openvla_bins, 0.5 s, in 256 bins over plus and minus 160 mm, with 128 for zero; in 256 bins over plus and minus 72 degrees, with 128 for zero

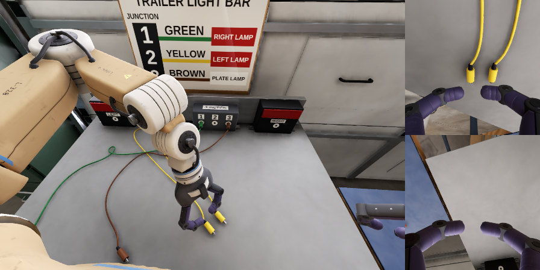R 298 155 265, 6 58 81, -94 -25 25, 20, tips 0 -18 130, 0 18 130. L 12 206 403, 26 85 47, 73 -48 48, 20, tips 0 19 130, 0 -18 131. Base. Head 21 45. Camera 479, 0 -70 -71

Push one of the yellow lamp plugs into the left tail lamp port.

128 128 128 128 128 128 40 128 128 128 128 128 128 127 131 129 128 130 130 42 128 128 128 128 128 128 128 128 128 128 128
